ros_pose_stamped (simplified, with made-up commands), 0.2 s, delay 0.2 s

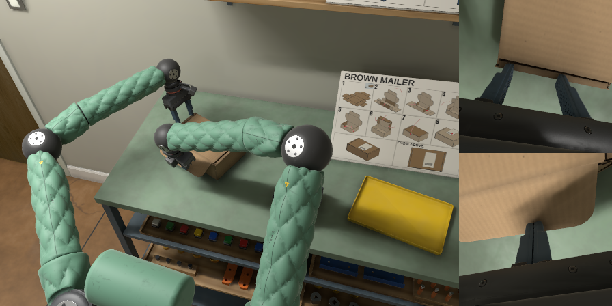R 669 188 1000, 29 0 -96, -34 -93 -10, 0. L 890 280 1018, -7 -18 -98, -93 37 0, 61. Base. Camera -196 -347 2100, 64 26 -73, 31 -95 -7
right_pose: {position: {x: 0.6690, y: 0.1883, z: 0.9995}, orientation: {x: -0.972, y: 0.181, z: -0.145, w: 0.025}}
right_gripper: {position: 0.0000}
left_pose: {position: {x: 0.8903, y: 0.2798, z: 1.0182}, orientation: {x: 0.558, y: -0.824, z: 0.054, w: 0.078}}
left_gripper: {position: 0.0609}
base: {forward: 0.0000, left: 0.0000, turn_left: 0.000}

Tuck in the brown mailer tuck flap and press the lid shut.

right_pose: {position: {x: 0.6720, y: 0.1873, z: 0.9529}, orientation: {x: -0.973, y: 0.183, z: -0.138, w: 0.028}}
right_gripper: {position: 0.0050}
left_pose: {position: {x: 0.8907, y: 0.2791, z: 1.0064}, orientation: {x: 0.558, y: -0.825, z: 0.056, w: 0.074}}
left_gripper: {position: 0.0614}
base: {forward: 0.0000, left: 0.0001, turn_left: 0.000}
